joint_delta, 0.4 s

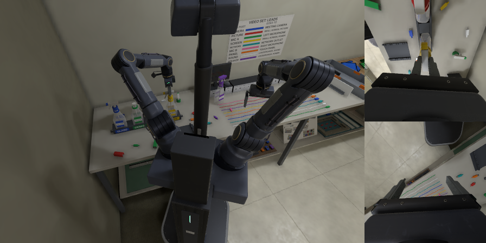R joints -3 -1 1 118 -22 66 13, 332 -252 319, 0 0 -100, 0 100 0, 110. L joints 39 32 44 96 -44 67 -48, 474 291 242, 1 -4 -100, 94 35 0, 17. Torso joints 577. Base. Camera -536 -69 970, 70 19 -69, 24 -97 -3

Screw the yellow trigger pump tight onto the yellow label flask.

L503502504499503504478513 B500500500
